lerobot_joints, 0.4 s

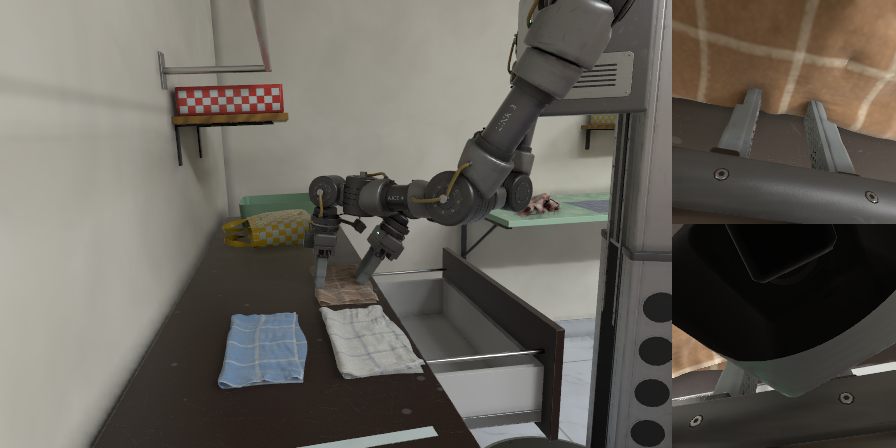R joints 8 -6 -50 87 30 -61 -1, 480 54 817, 55 22 -81, 36 -93 -1, 38. L joints 26 -7 -28 68 19 -89 -150, 572 90 815, 14 6 -99, -35 94 0, 38. Torso joints 863. Base. Camera 254 1085 1162, 26 -94 -20, -97 -26 -4
{"right_j1.pos": 8.2, "right_j2.pos": -6.1, "right_j3.pos": -49.8, "right_j4.pos": 86.6, "right_j5.pos": 30.1, "right_j6.pos": -60.7, "right_j7.pos": -1.3, "right_grip.pos": 35, "left_j1.pos": 26.2, "left_j2.pos": -7.0, "left_j3.pos": -28.0, "left_j4.pos": 68.2, "left_j5.pos": 19.1, "left_j6.pos": -88.7, "left_j7.pos": -150.0, "left_grip.pos": 34, "t1.pos": 862.7, "forward.pos": 0.0, "left.pos": 0.0, "turn_left.pos": 0.0}

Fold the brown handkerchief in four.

{"right_j1.pos": 8.7, "right_j2.pos": -6.2, "right_j3.pos": -50.8, "right_j4.pos": 85.7, "right_j5.pos": 31.7, "right_j6.pos": -60.6, "right_j7.pos": -1.4, "right_grip.pos": 32, "left_j1.pos": 26.1, "left_j2.pos": -7.0, "left_j3.pos": -27.8, "left_j4.pos": 68.0, "left_j5.pos": 19.0, "left_j6.pos": -88.5, "left_j7.pos": -150.0, "left_grip.pos": 32, "t1.pos": 862.6, "forward.pos": 0.0, "left.pos": 0.0, "turn_left.pos": 0.0}
